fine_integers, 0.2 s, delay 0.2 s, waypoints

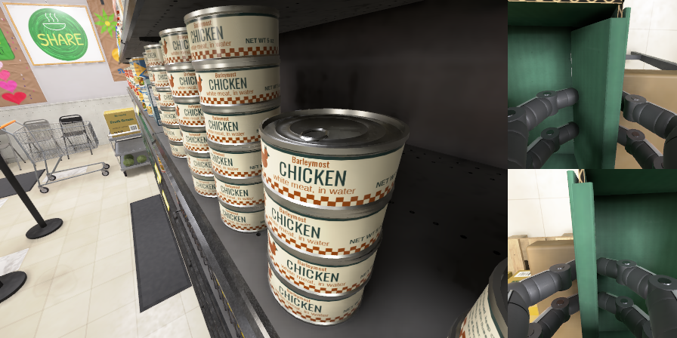R 592 -142 21, 0 0 -100, 2 100 0, 6, tips 18 -12 144, 18 10 144, -18 10 144, -18 -11 144. L 592 86 33, 0 0 -100, 0 100 0, 26, tips 18 22 145, 18 -20 145, -18 -20 145, -18 22 145. Base. Camera -3940 999 778, 78 -43 -46, -51 -86 -7
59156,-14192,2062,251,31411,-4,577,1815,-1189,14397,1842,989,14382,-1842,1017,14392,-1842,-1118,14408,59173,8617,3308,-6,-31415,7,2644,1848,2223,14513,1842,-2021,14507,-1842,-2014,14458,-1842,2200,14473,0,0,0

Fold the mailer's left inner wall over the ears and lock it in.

59117,-14144,1917,288,31423,-4,0,1817,-774,14223,1842,689,14282,-1842,423,14193,-1842,-377,14116,59196,9433,3368,7,-31383,155,416,1848,866,14088,1842,-69,13784,-1842,-150,13852,-1842,164,13863,2,2,-1
